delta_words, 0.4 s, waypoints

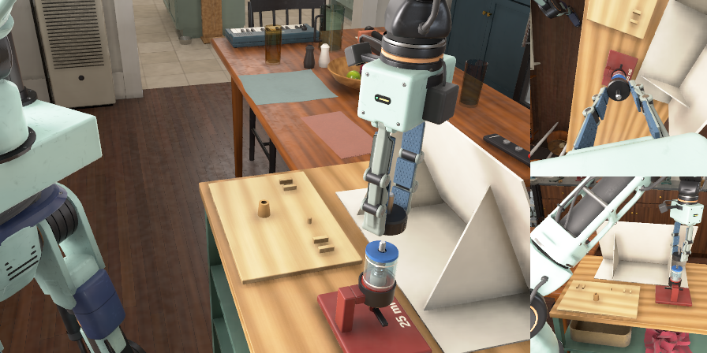R 151 361 552, -1 100 0, 68 0 74, 47. Base. Camera 566, 0 50 86, 100 -1 0

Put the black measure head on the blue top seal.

R down 22 tipaway 0 close 6 B500500500
